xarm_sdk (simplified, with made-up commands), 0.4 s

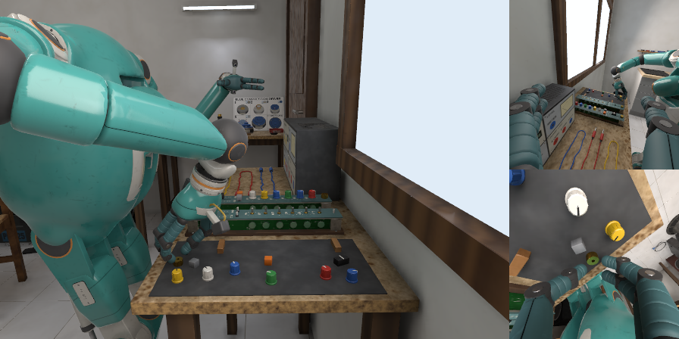R 273 -294 29, -43 15 -89, -66 -73 20, 19, tips 0 -18 145, 12 18 146, -12 18 146. L 368 293 339, 29 -96 -7, -96 -29 4, 126, tips 0 75 145, 12 -74 147, -12 -74 147. Base. Camera 425 -809 314, -1 97 -25, 100 1 -2
right.set_servo_cartesian([273.1, -293.5, 28.8, 167.6, 24.1, -47.2])
right.set_gripper_position(130)
right.move_thumb(0.0, -18.4, 144.9)
right.move_index(11.5, 18.1, 146.1)
right.move_middle(-11.5, 17.6, 146.2)
left.set_servo_cartesian([368.3, 293.0, 339.1, 148.1, -85.2, -41.3])
left.set_gripper_position(850)
left.move_thumb(0.0, 75.2, 145.4)
left.move_index(11.5, -74.1, 146.5)
left.move_middle(-11.5, -74.1, 146.5)
base.move(0.0, 0.0, 0.0)

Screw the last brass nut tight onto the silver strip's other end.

right.set_servo_cartesian([272.4, -292.9, 17.9, 167.5, 24.0, -47.2])
right.set_gripper_position(137)
right.move_thumb(0.0, -19.7, 145.8)
right.move_index(11.5, 18.0, 146.1)
right.move_middle(-11.5, 17.7, 146.2)
left.set_servo_cartesian([368.2, 293.0, 339.4, 148.0, -85.2, -41.2])
